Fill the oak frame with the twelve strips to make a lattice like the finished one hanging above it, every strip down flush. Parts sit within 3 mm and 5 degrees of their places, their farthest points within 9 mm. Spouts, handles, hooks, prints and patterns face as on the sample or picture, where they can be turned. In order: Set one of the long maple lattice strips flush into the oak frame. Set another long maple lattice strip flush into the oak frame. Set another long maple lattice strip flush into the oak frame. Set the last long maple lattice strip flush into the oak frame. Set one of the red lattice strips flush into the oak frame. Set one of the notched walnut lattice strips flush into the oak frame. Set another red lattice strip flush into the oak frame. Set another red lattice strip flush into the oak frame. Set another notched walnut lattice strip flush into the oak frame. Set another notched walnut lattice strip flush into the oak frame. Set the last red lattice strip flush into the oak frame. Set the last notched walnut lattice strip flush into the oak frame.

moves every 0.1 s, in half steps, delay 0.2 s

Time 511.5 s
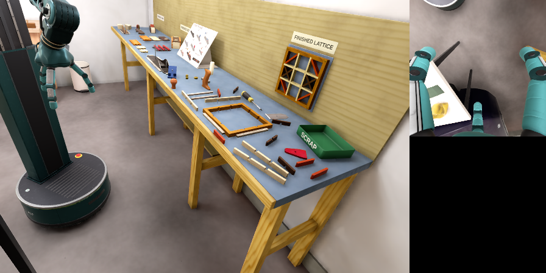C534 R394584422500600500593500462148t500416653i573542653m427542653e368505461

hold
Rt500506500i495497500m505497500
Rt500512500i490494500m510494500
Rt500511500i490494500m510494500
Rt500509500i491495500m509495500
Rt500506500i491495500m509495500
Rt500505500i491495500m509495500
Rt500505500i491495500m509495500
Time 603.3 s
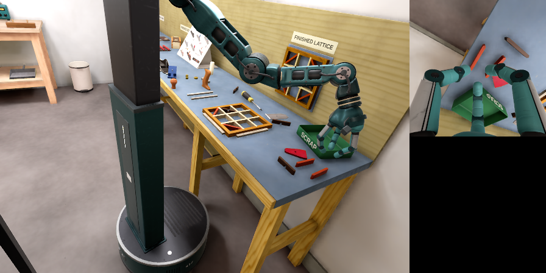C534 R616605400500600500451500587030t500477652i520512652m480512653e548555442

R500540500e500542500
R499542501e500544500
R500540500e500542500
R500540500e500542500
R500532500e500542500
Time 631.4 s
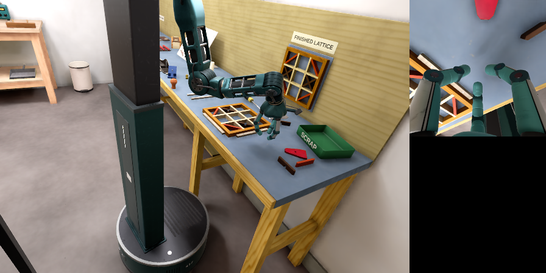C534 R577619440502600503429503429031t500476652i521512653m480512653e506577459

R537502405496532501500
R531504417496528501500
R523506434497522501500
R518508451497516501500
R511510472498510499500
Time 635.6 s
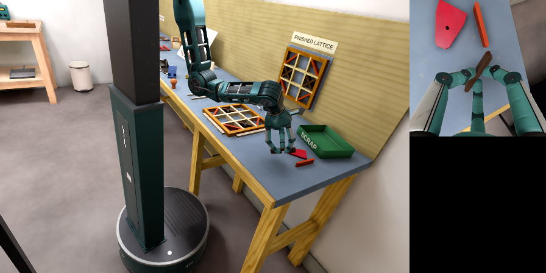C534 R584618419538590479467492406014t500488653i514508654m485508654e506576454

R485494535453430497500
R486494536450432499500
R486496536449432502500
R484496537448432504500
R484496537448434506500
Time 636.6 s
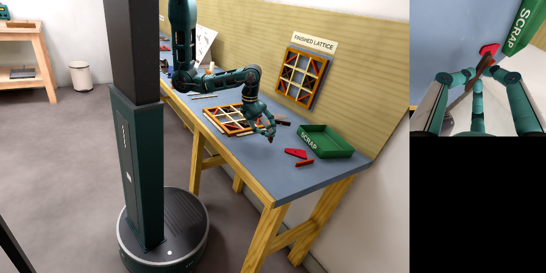C534 R577615439569568476565427480014t500488653i514508654m485508654e489580469

R484496537446436516500
R486496537448436517500
R486498536450436519500
R486498536451434520500
R486496536451432520500
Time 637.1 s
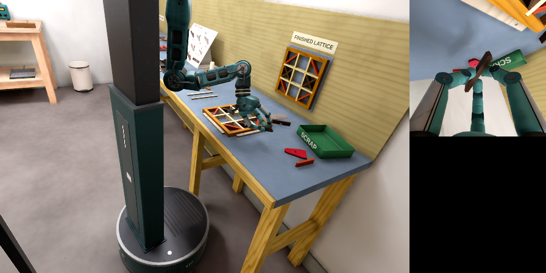C534 R573614449571569485564446554014t500488653i514508654m485508654e479580471

R486496536455432523500
R486498536457432524500
R486498536458430524500
R488500536462428526500
R489500534466428527500
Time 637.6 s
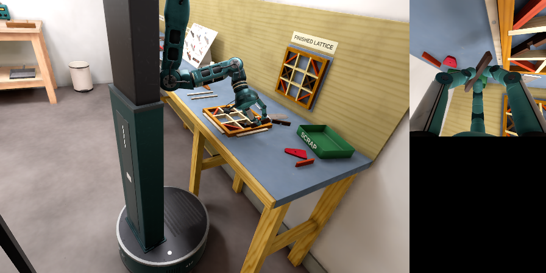C534 R569613459562579496520489597014t500488653i514508654m485508654e473579468

R489500534468428527500
R489502534469426530500
R489504534473424531500
R490506532477424532500
R490508530481426534500
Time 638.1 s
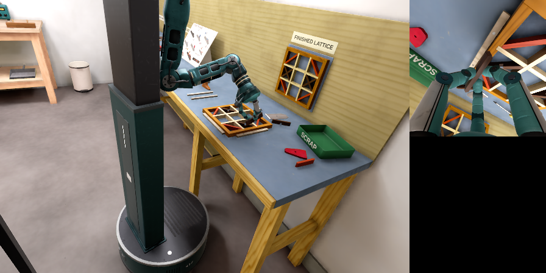C534 R565614469538592504453516587014t500488653i514508654m485508654e472579467

R493512529485432533500
R494516525490442530500
R494520517493456527500
R496522511496468524500
R498522508498482518500
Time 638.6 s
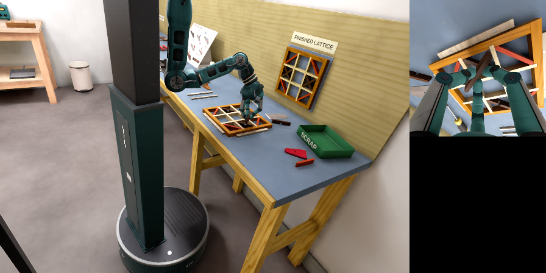C534 R562617476507600504409504541014t500488653i514508654m485508654e479580469

R499518504499494510500
R500512500501498504500
R500508500
hold
hold
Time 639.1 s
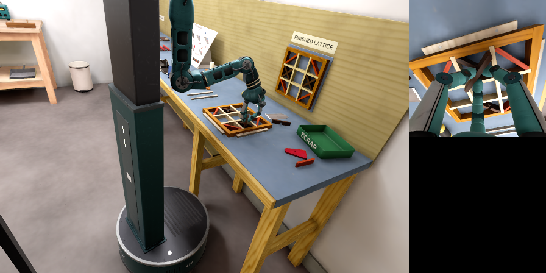C534 R561622478494600503405494530014t500488653i514508654m485508654e485580470

hold
R499504502498502499500
R499508502
R497508501497500501500
R497508501
R500508500
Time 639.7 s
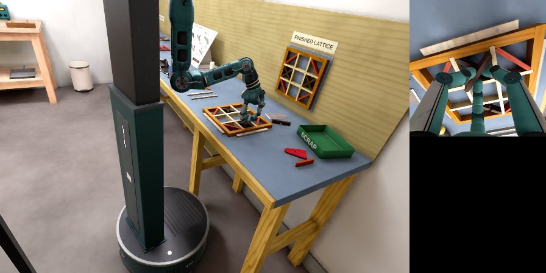C534 R561623478495600503405494531014t500488653i514508654m485508654e484580470

R500508500
R500508500
hold
hold
R498500499t500510496i497498499m503498499
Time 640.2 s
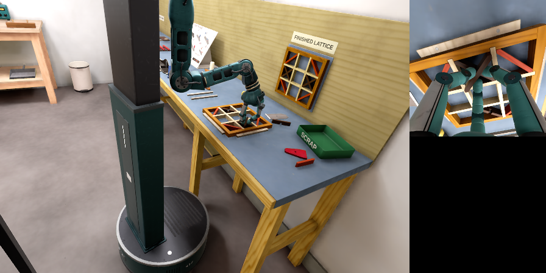C534 R561625478494600502405494531013t500488653i514508654m486508654e484580470

R498498499t500503499i499499500m501499500
Rt500499500i501500500m499500500
R498496499
R500490500t500499499i501501499m499501499
R503486499t500499499i502501499m498501499
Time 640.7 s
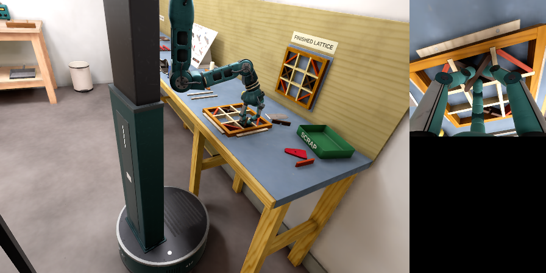C534 R561625478494600502405494531017t500486654i515509655m485509654e484580470

R505484497499500496500t500494499i505503499m495503499
R507484498496500486500t500490499i508505499m493504499
R511492497495498482500t500493499i505503499m496502499
R514498496495498482500i501501500m499501500
R509508497497500489500i499499500
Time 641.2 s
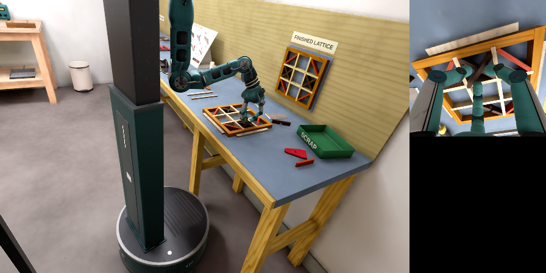C534 R562622477501600500405501530030t500478653i521512653m479512653e483580470

R503518499
R500522500
R498524499
R498524499i499500500
R498522499m501500500
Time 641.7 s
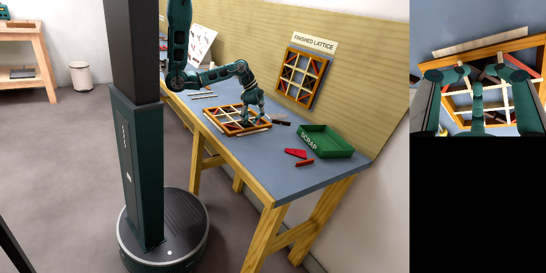C534 R564625477507600499405507530031t500477652i521512653m479512653e480580469

R496522499
hold
hold
R504520499
R509520499
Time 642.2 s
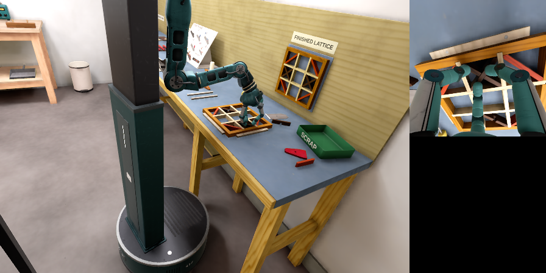C534 R564626477508600499405508530030t500477652i520512652m480512652e479580469

R511520497
R514520496
R513520498i500500502
hold
Ri501501503m498501502
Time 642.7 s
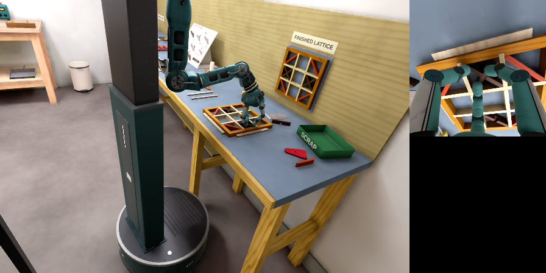C534 R565626476507600499405507530028t500477652i519511651m481511651e481580469

hold
R505514497i502501503
R509496492500502500500m497502502
R516478484500506500500i503502503m497502502
R531470464500516500500
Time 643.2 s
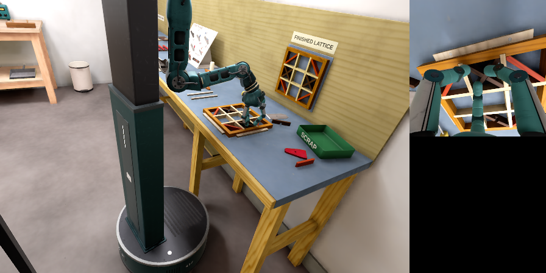C534 R566626476507600499405507530028t500477652i518510652m481511652e482580470

R542472442500524500500i500500499m501500500
R552482424499532502500m501499499
R561488415499536502500
R567494410501538503500i500500499
R567496408501538503500
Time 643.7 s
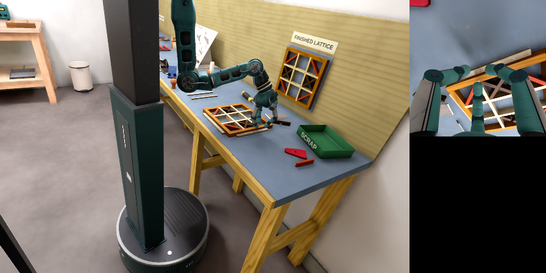C534 R576620462505600498413505549030t500477652i520512653m480512653e492580471

R566498408501538503500
R565498410499538502500
R565500410500538500500
R564500411500536500500
R557502420502532501500
